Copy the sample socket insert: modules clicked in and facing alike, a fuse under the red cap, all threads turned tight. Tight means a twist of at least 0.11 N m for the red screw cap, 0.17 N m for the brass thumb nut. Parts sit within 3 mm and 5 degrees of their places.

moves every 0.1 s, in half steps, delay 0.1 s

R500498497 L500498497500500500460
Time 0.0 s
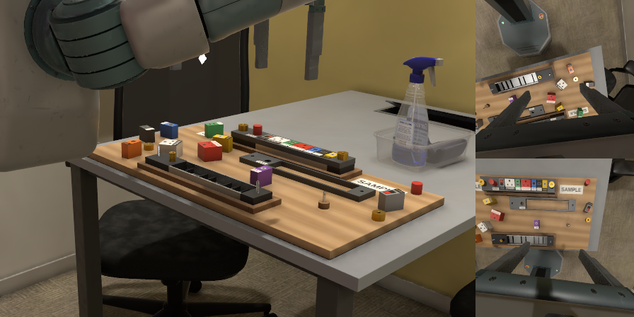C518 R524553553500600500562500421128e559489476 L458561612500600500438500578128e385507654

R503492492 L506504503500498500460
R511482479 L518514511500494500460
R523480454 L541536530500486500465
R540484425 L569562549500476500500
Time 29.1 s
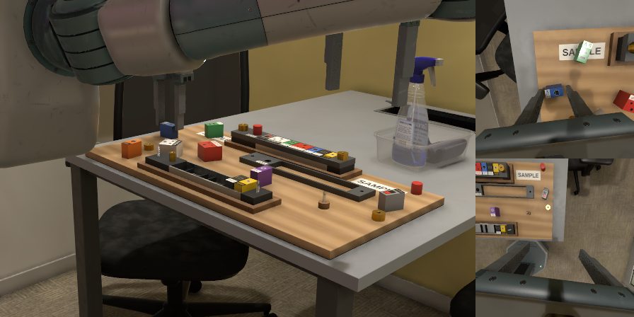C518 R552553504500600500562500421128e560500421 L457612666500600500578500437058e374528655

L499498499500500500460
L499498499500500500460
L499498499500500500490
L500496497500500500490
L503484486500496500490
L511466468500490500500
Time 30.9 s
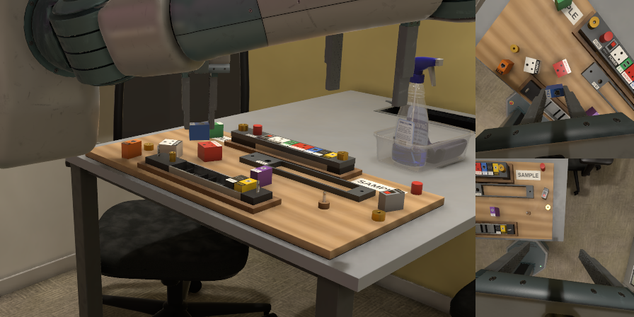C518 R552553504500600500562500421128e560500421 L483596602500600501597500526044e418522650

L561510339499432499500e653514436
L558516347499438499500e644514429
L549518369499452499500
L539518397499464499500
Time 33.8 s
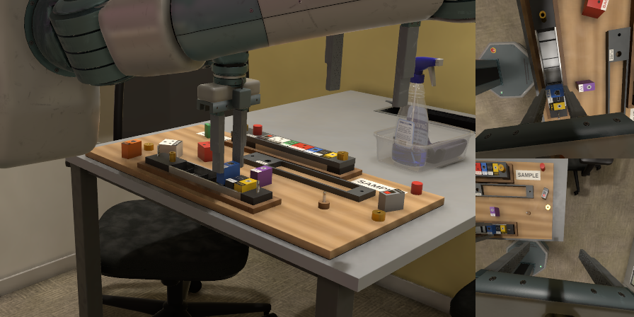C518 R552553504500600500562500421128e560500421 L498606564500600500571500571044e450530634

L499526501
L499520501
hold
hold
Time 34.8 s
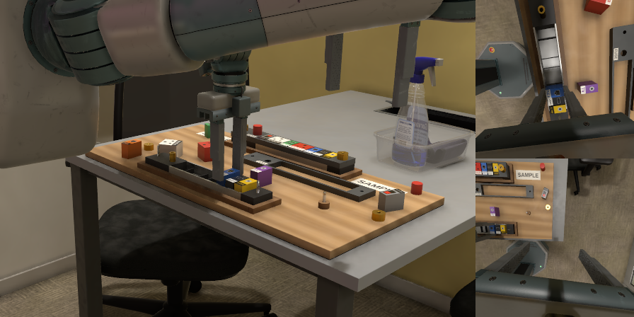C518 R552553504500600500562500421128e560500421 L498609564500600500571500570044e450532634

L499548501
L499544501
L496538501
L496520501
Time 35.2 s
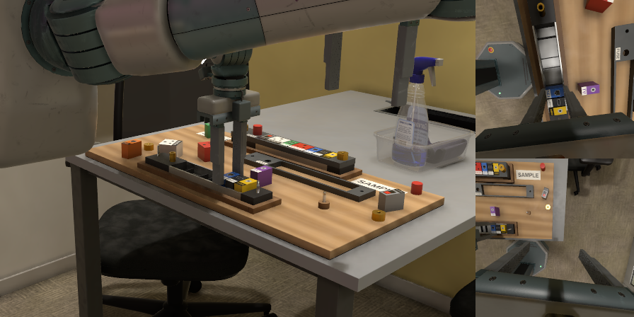C518 R552553504500600500562500421128e560500421 L498611564500600500571500570044e450533633

L496504501
L496500501
hold
hold
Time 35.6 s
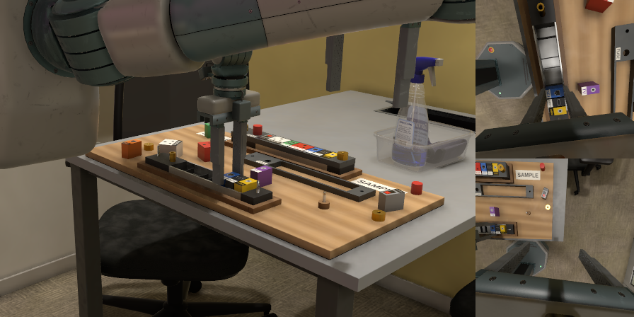C518 R553554504500600500562500421128e560500421 L498611564500600500571500570044e450533634

hold
L497498500
hold
L497498500500500500516
hold
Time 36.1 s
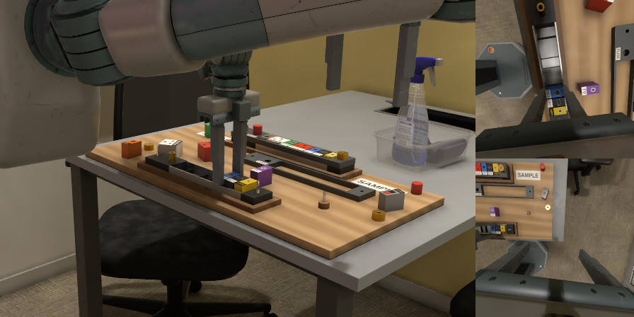C518 R552553504500600500562500421128e560500421 L498611564500600500571500570044e450533634

hold
hold
L499492501
L499480501
L497466506499492499500
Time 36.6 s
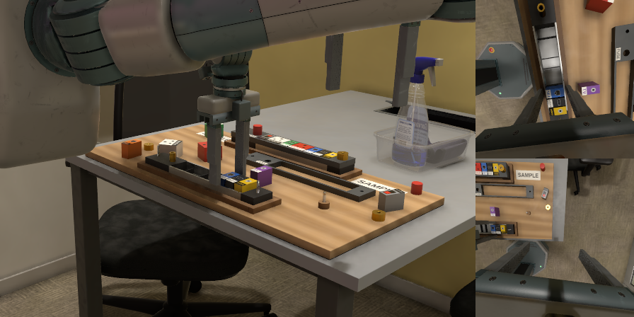C518 R552553504500600500562500421128e560500421 L498610564500600500571500570060e450532634

L495454510499478499500
L492456524500450500500e481474515
L488470541500418500500e468480524
L484486566500388500500
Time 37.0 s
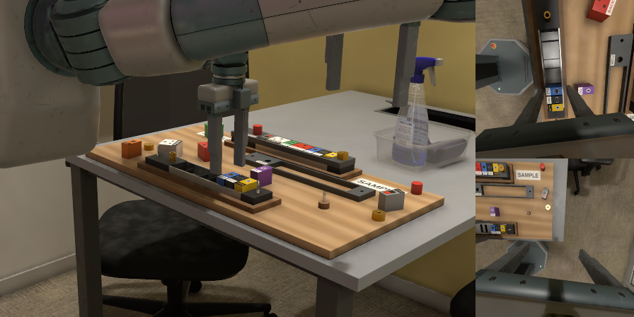C518 R552553504500600500562500421128e560499421 L498603567500600500558500581060e448528636

L480496588500368500500
L477496608500360500500
L473498619500356500500
L470500625500356500500e400504548
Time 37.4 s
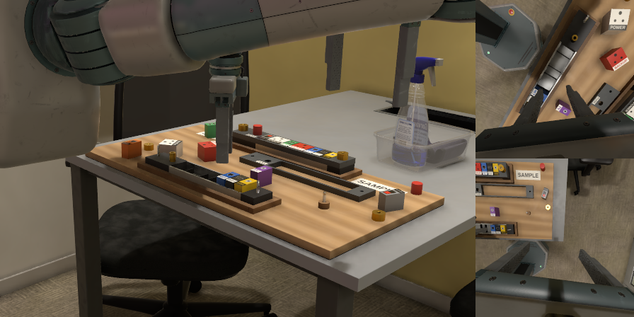C518 R552553504500600500562500421128e560500421 L495602581500600500488500599060e434529644

L471500626500356500500e405500541
L471500626500358500500e408498535
L473500625500358500500
L475498615500358500500
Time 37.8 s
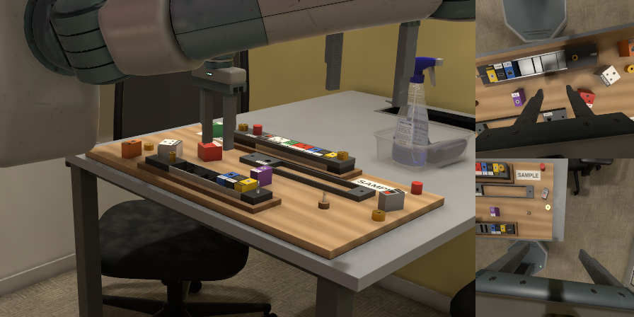C518 R552553504500600500562500421128e560500421 L490603602500600500419500558060e418529650

L477498602500358500500
L481506580500370500500
L486518559500392500500e470510506
L490526536500426500500
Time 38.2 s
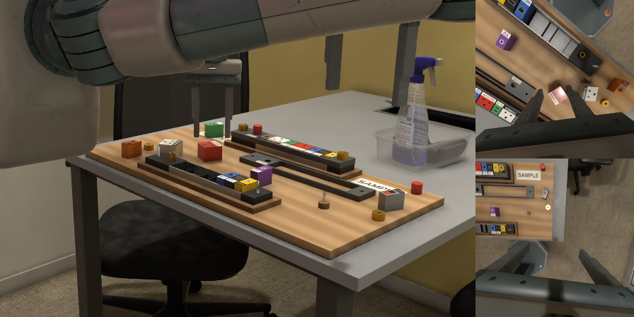C518 R552553504500600500562500421128e560500421 L487603619500600499401500483060e408531653

L496528520500458500500
L497524506
hold
hold
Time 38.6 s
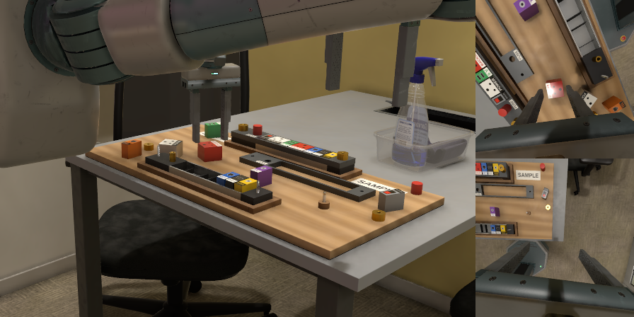C518 R552553504500600500562500421128e560500421 L486608622500600499409500458060e407532653

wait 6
L499498499
hold
hold
L499510499503502500500
L499520501
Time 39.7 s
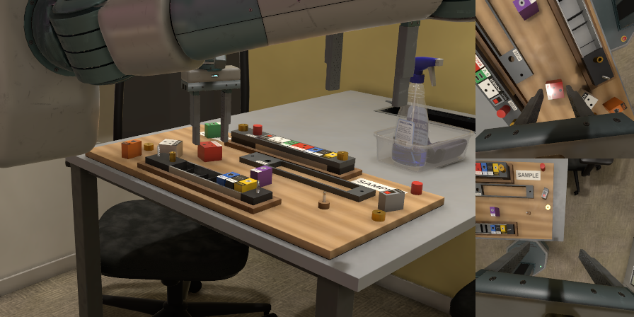C518 R552553504500600500562500421128e560500421 L486608622500600499409500459060e407532653

L497522500
L499514501
hold
L499502499500500500460
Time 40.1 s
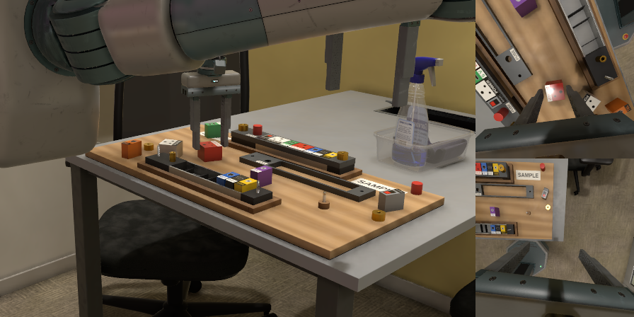C518 R552553504500600500562500421128e560500421 L486611622500600500409500459060e408534653

L499500499500500500460
L497500500500500500460
L497500500500500500490
L499498499500502500490
L499488493500514500490
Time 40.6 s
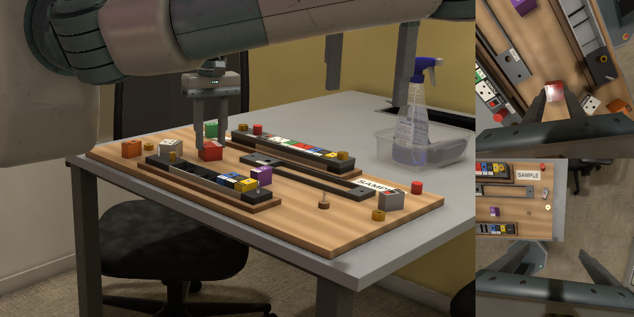C518 R552553504500600500562500421128e560500421 L486611622500600500409500459044e408534653

L499472484500534500500
L501444472501566499500
L502424455500596500500e523454498
L506420435500620500500
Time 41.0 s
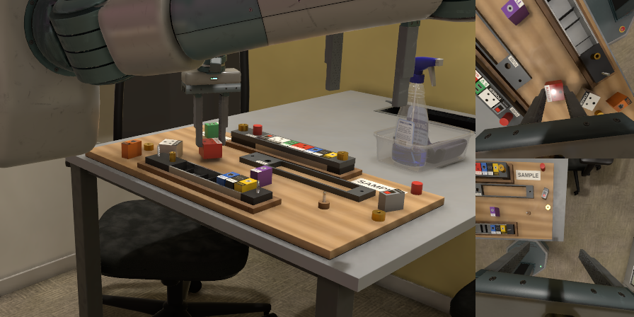C518 R552553504500600500562500421128e560500421 L487606619500600501402501481044e409530653

L507434418500632500500
L509458403500636500500
L509480394501638501500
L511494387501638501500e578496475
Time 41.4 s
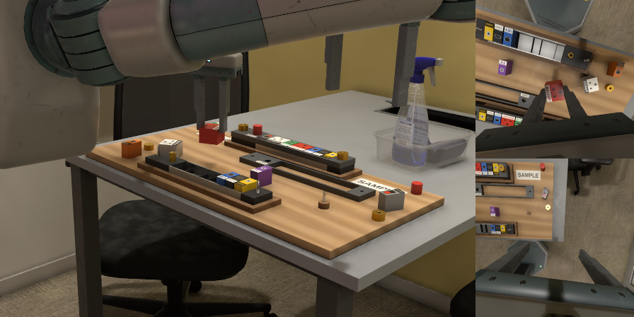C518 R552553504500600500562500421128e560500421 L488596606501600501415500553044e417526651

L511498384501638501500e582498471
L511500384499638501500e585496466
L509502389499638501500e584498464
L507508401499638501500
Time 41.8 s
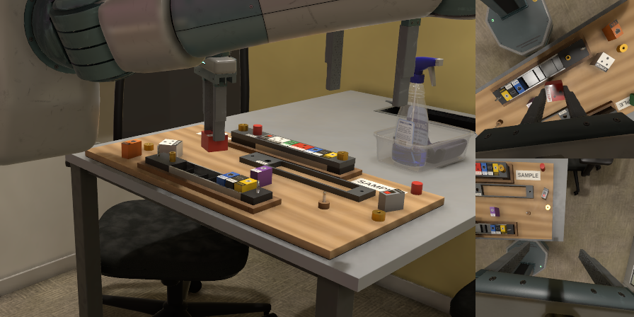C518 R552553504500600500562500421128e560500421 L490596587501600501480499598044e431525645

L507510418500636500500
L504514436500622500500
L502518452500602500500
L500516470500568500500
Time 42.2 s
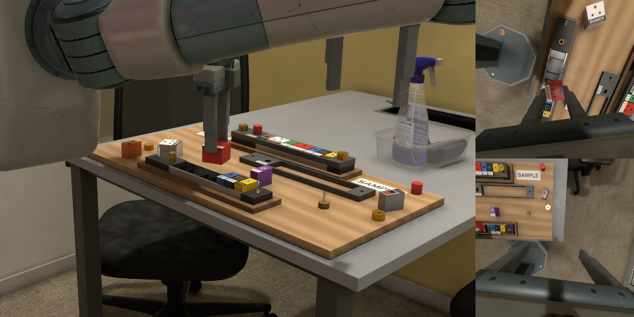C518 R552553504500600500562500421128e560501421 L492598573500600500552500585044e441526640

L499512484499538499500
hold
hold
L497498500500500500500
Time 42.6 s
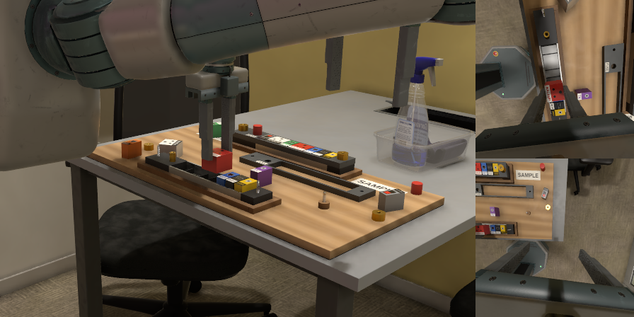C518 R552553504500600500562500421128e560501421 L492600570501600500571500571044e442528639

L497498500
hold
hold
hold
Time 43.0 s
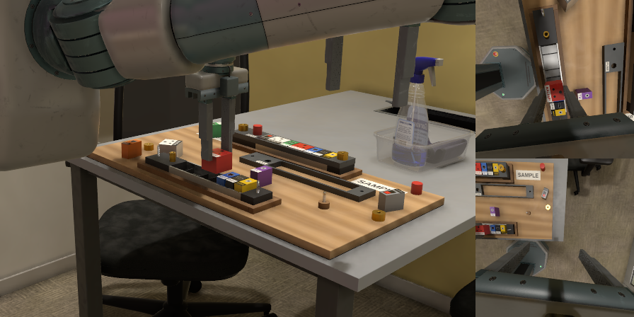C518 R552553504500600500562500421128e560501421 L492600570500600500571500571044e443528639

hold
L497498503
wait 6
L496506501500502500500
L494516500
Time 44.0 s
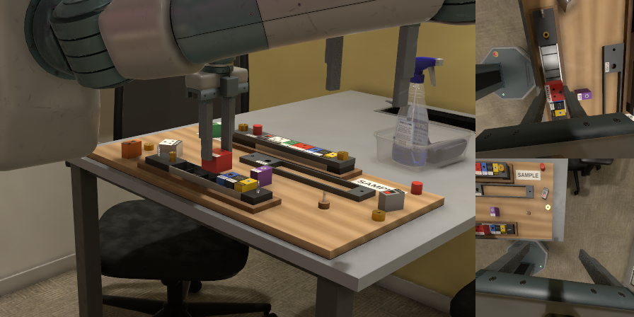C518 R552553504500600500562500421128e560501421 L492600571500600500571500571044e442528640

L494526500
L497530500
L497532500
L497532500
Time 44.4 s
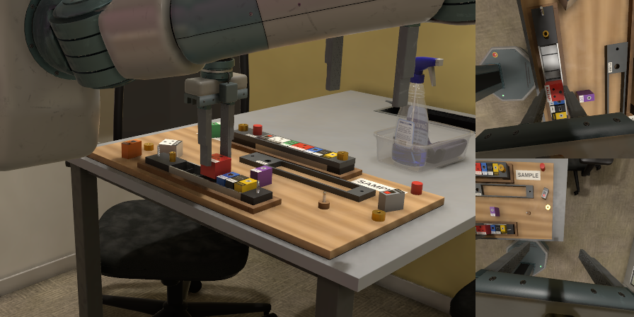C518 R552553504500600500562500421128e560501421 L492605571500600500571500570044e442531639

L497530500
L497526500
hold
hold
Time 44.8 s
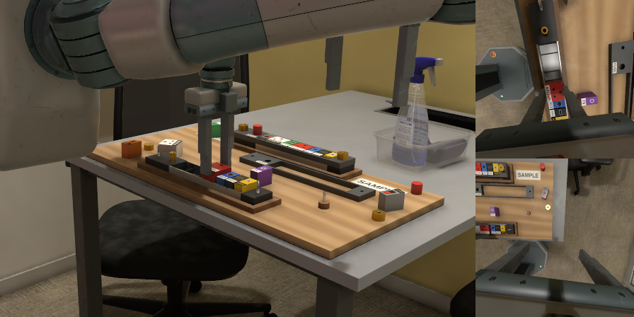C518 R552553504500600500562500421128e560501421 L492609571501600500571500570044e442533639

hold
hold
L499522501
L499534501
L497542500
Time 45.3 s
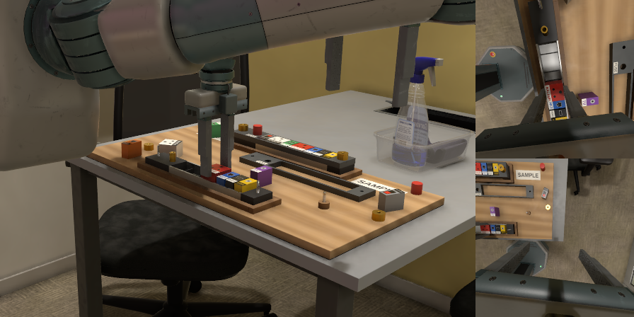C518 R552553504500600500562500421128e560501421 L492610571500600500571500570044e442534639

L497540500
L496542501
L496538501
L496522501
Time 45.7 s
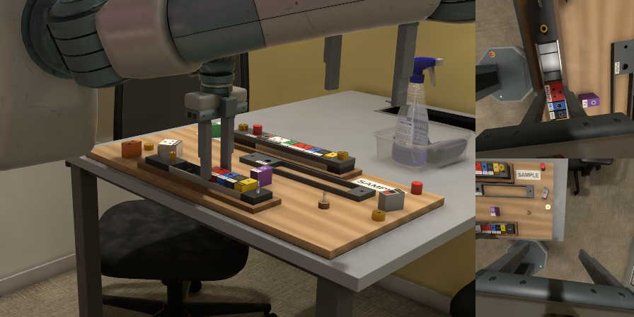C518 R552553504500600500562500421128e560501421 L492611571500600500571500570044e442535639

L496504501
L496500501
hold
hold
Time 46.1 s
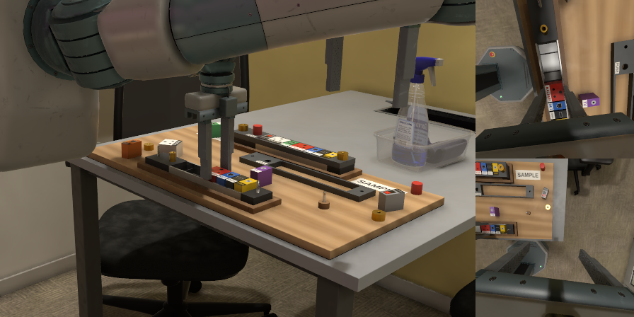C518 R553554504500600500562500421128e560501421 L492611571500600500571500570044e442535639

hold
hold
hold
L497500500500500500516
hold
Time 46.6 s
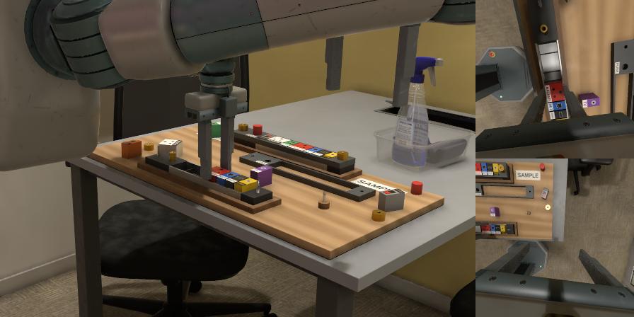C518 R552553504500600500562500421128e560501421 L492611571500600500571500570044e442535639

hold
hold
L499492501
L499480501
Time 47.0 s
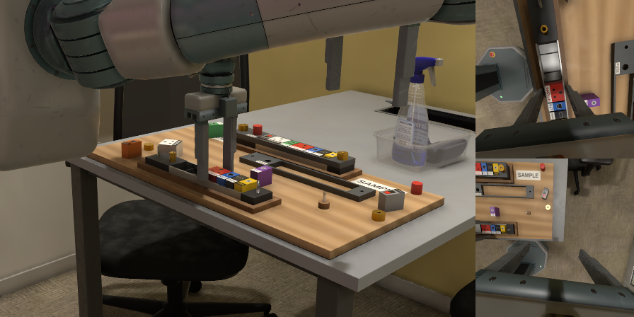C518 R552553504500600500562500421128e560501421 L492611571500600500571500570060e442535639

L498464507500494500500
L496450517500484500500
L495450539500460500500
L494464570500430500500e448474532
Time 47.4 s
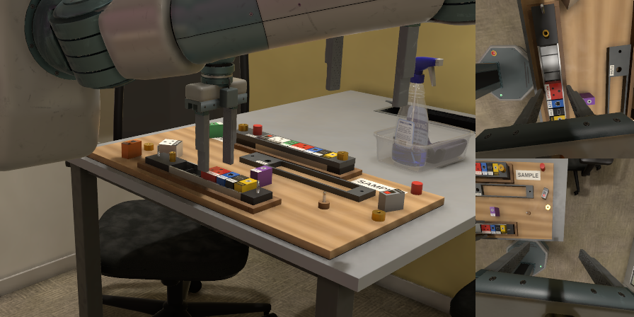C518 R552553504500600500562500421128e560501421 L492604573500600500565500576060e440531641

L492482604500402500500
L492494637500384500500
L491498657500376500500
L488500665500372500500
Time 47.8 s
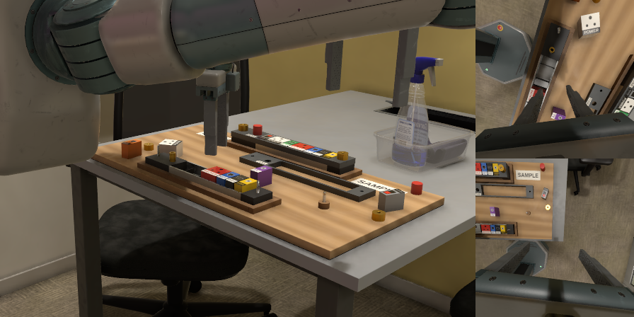C518 R552553504500600500562500421128e559502421 L491602593500600500510500600060e426529648

L488500668500372500500e402498532
L488498668500370500500
L491498668501370499500
L491500668501370499500
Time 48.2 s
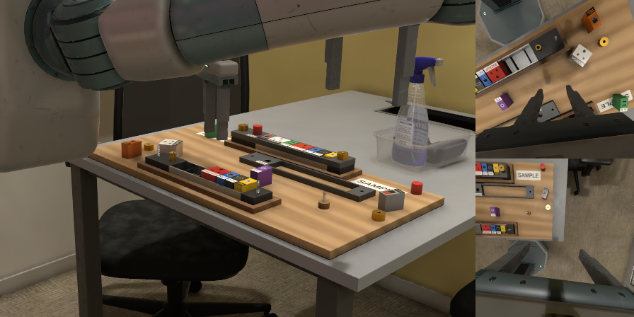C518 R552553504500600500562500421128e559501421 L489602621500600499439501579060e410529653

L491500668503372500500e454500509
L489498669501372501500e470498506
L491498662503372500500e479498503
L492498651501374499500e493502501
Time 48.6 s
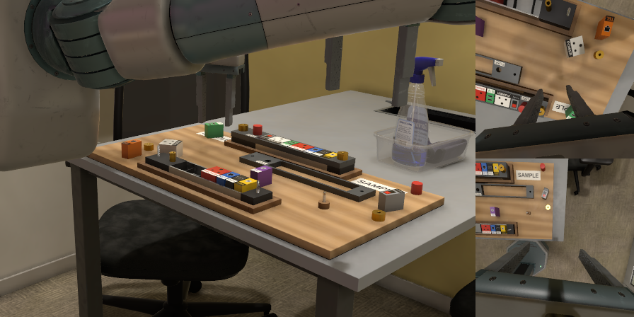C518 R552553504500600500562500421128e560501421 L488602650499600499401500517060e403529654

L493508626501388499500e500506500
L495520596501410499500
L496532561503438500500
L499532531503466500500
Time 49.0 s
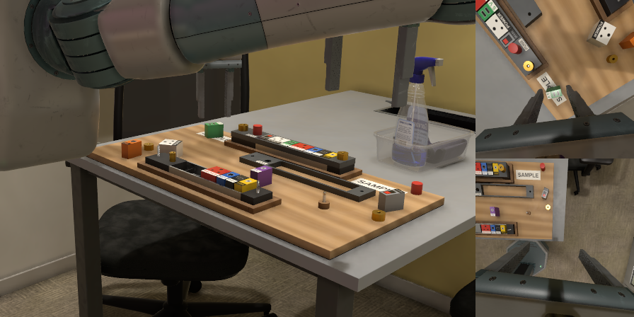C518 R552553504500600500562500421128e559501421 L487605668500600499408500461060e403530654

L499526511
hold
hold
hold
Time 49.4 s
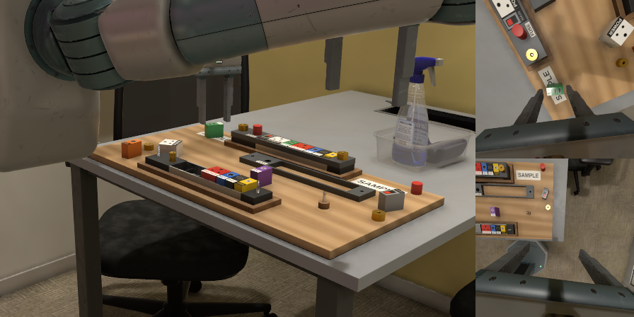C518 R552553504500600500562500421128e559501421 L487608670500600500411500455060e403532654

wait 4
L500498497
hold
hold
L499508499500504500500
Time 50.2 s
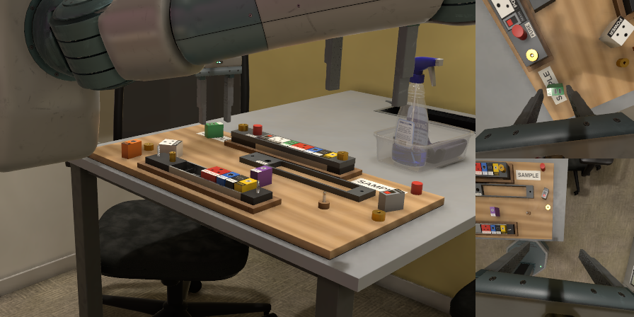C518 R552553504500600500562500421128e559501421 L487608669500600500411500455060e403532654

L496518498500508500500
L494520500500508500500
L497514500
hold
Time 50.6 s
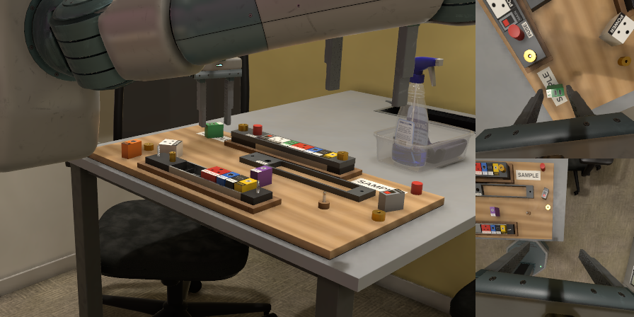C518 R552553504500600500562500421128e559501421 L487611669500600500409500459060e403533654

L499500499500500500460
L499498499500500500460
L499498499500500500460
L499498499501500499490
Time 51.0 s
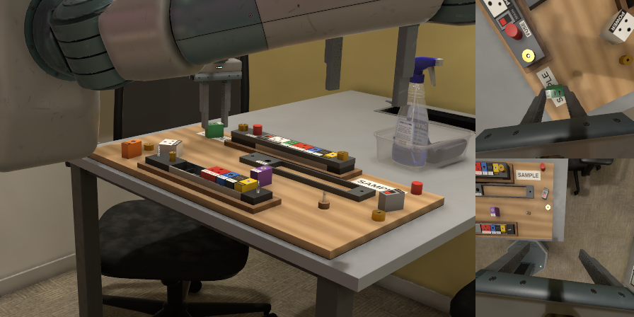C518 R552553504500600500562500421128e559501421 L487611669500600500409500459044e404534654

L497496497501502499490
L498484486500514500490
L497468467500534500500
L499438436500566500500
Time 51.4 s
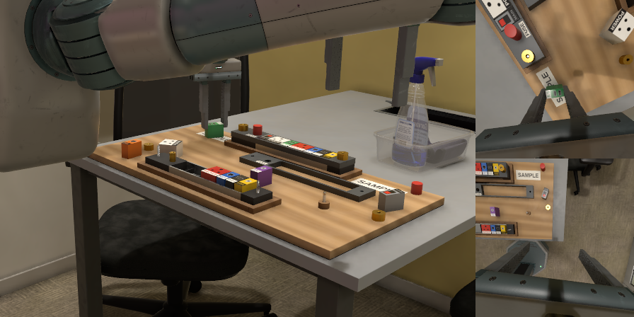C518 R552553504500600500562500421128e559501421 L487611668500600500407500462043e403533654

L498418402500596500500e497460503
L496418368500620500500e501458501
L495432345499632501500e513466499
L495460331499636501500e520480498
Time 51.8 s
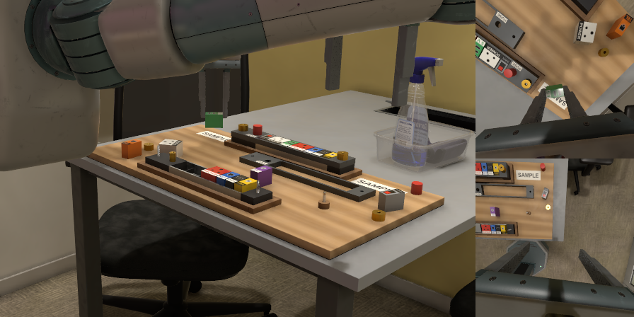C518 R552553504500600500562500421128e560500421 L487598652501600501401501516043e401526654

L495480326499638501500
L494494324499638501500
L494498324499638501500
L494500324499638501500
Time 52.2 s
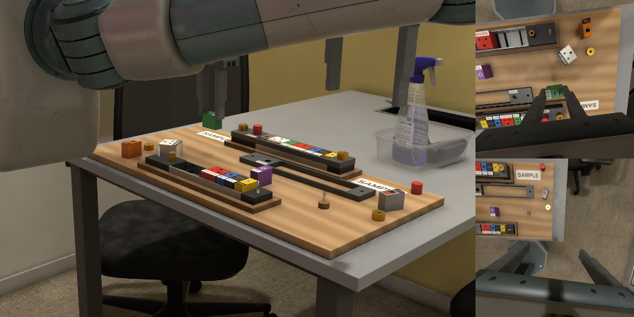C518 R552553504500600500562500421128e560501421 L486595624501600501442500582043e407525653

L497500324499640501500e592500476
L495504328499640501500
L495508337499636501500
L494518362499622501500
